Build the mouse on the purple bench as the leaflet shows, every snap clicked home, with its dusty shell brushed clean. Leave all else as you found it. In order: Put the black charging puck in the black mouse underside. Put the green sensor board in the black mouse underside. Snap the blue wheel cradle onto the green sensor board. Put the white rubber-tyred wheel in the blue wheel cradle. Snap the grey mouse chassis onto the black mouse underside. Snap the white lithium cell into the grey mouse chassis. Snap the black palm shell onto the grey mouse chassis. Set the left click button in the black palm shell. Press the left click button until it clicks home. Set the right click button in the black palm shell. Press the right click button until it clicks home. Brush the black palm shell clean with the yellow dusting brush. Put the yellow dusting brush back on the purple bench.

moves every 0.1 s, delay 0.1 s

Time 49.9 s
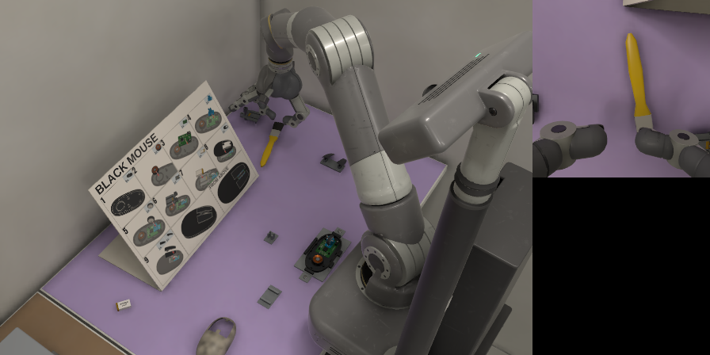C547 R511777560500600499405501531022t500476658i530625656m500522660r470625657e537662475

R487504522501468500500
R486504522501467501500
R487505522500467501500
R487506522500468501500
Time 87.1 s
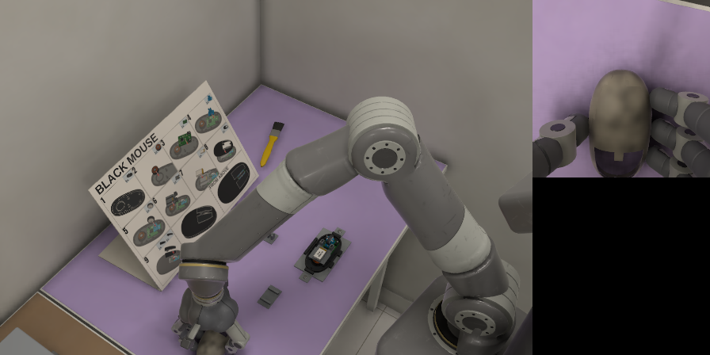C547 R478795408500600500410500544053t500460676i530533678m500537678r470535678e550659417

R514477512
R523477521500501500500
R530480528500502500500
R533484532500502500500
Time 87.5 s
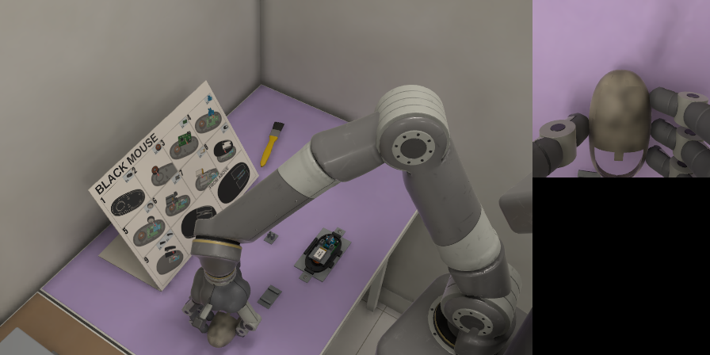C547 R487786417499600500411499546053t500460676i530533678m500537678r470535678e562652416

R535487533500502500500
R536490533500502500500
R536493534500502499500
R536495534500503499500
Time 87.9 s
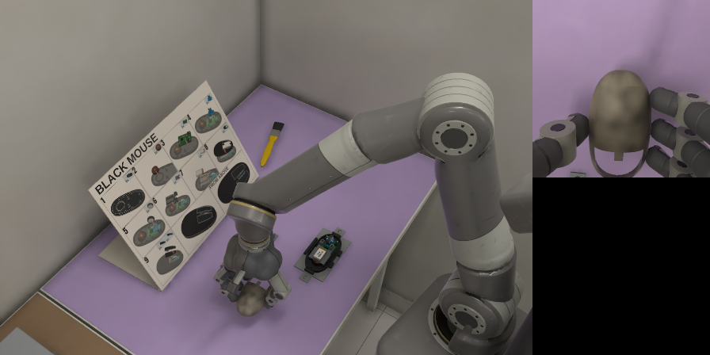C547 R505781434498600500413499549053t500460676i530533678m500537678r470535678e576647415

R537497534
R537499534501502500500
R536500534501502500500
R536502534500502500500
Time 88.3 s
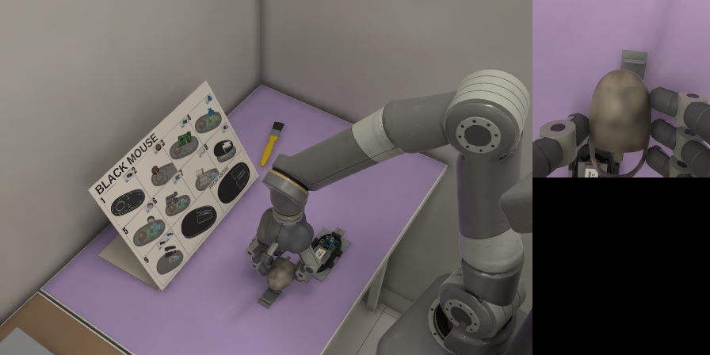C547 R521781449498600500414498551053t500460676i530533678m500537678r470535678e585644413

R537504533500502500500
R535506532501503500500
R531509529
R523514522
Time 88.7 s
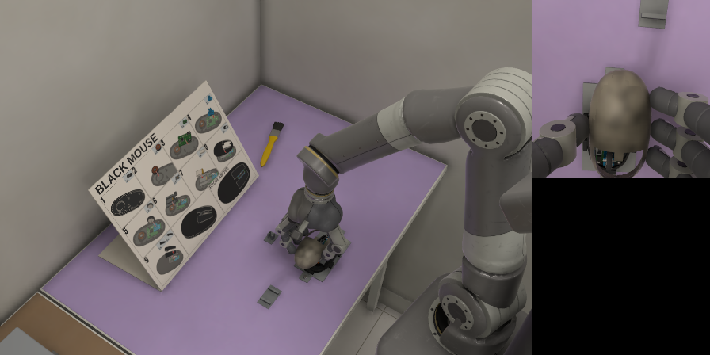C547 R534784461497600501416497554053t500460676i530533678m500537678r470535678e588644415

R514518514500501500500
R507519506
R503516501
R500512500
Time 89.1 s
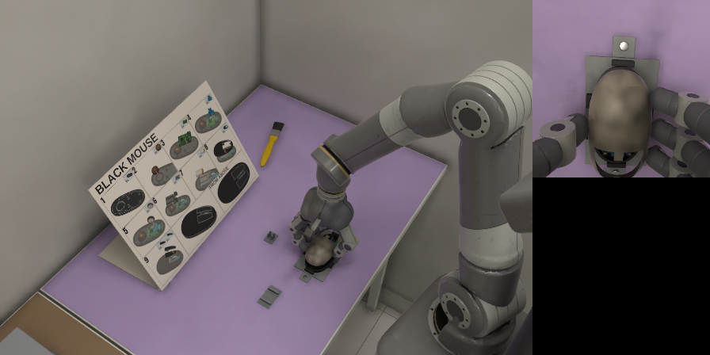C547 R538791465497600500416497555054t500459676i530533678m500537678r470535678e585646421

R499506500
R500503500
hold
hold
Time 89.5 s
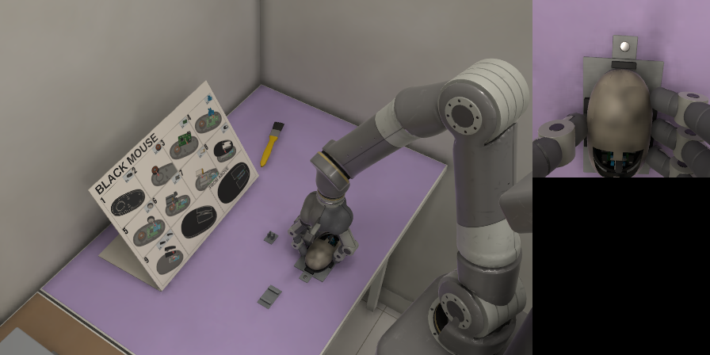C547 R538793465497600501416497555055t500459676i530533678m500537678r470535678e584646423

hold
R499500500500500499500
R499501501500500498500
R499502501499500498500
R500502500
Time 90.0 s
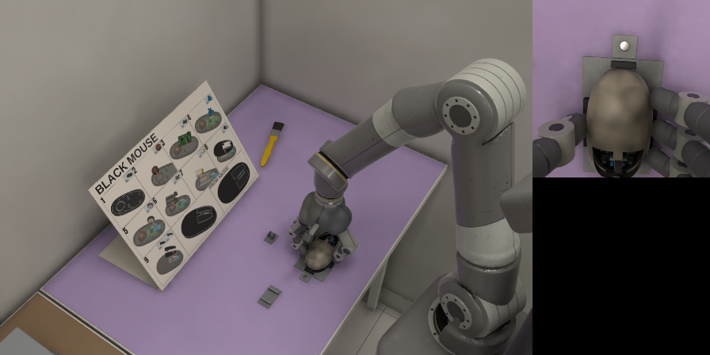C547 R538794465499600500416499555055t500458676i530533678m500537678r470536678e583647424

hold
R500501500
R500502500
hold
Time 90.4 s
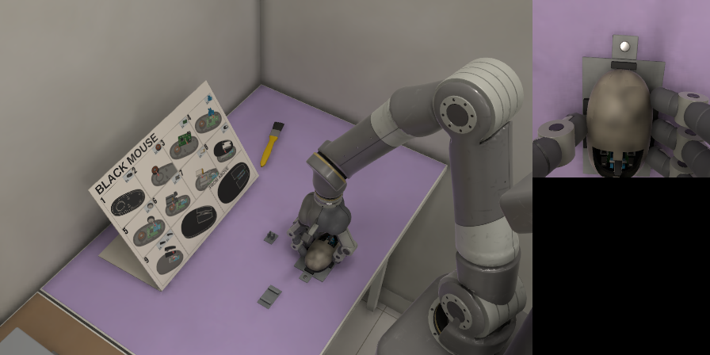C547 R538795465499600500416500555055t500458676i530533678m500537678r470536678e583647424

R500501500
hold
hold
hold
hold
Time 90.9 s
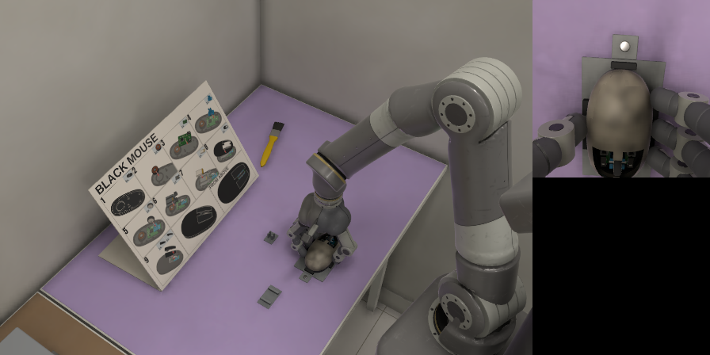C547 R538795465499600500416500555055t500458676i530533678m500537678r470536678e582647425

R500505500t500511498i500495499m500495499r500494499
R500509500t500519495i500491498m500491498r500490498
R500512500t500526493i500487497m500488497r500487497
R500515500m500488498
